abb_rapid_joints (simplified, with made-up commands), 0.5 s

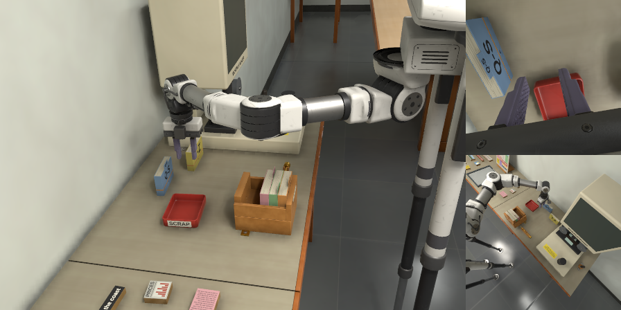R joints -38 93 95 81 86 86 42, 830 -22 133, -1 1 -100, -100 -9 1, 38. Torso joints 685. Base. Camera 343 1105 821, 25 -83 -50, -97 -25 -6
MoveAbsJ [-38.2,93.0,95.0,81.3,86.3,86.1,42.0], v10, fine, tool0;
g_MoveTo 37.6;
Set_torso [685.3];
Set_base [0.0,0.0,0.0];

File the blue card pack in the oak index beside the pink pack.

MoveAbsJ [-21.5,90.9,95.6,52.0,86.7,86.0,53.2], v300, fine, tool0;
Set_base [-0.1,0.0,0.0];
